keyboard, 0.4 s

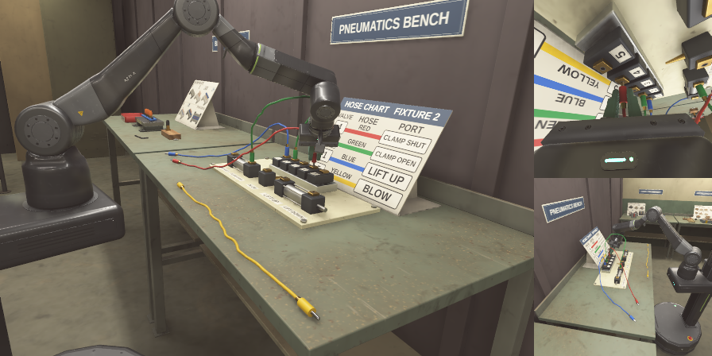R 152 253 1092, 1 77 64, -100 0 1, 13. Base. Camera 356, 1 29 96, 100 -3 0

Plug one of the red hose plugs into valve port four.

> a1 f14 w1 k1 x13
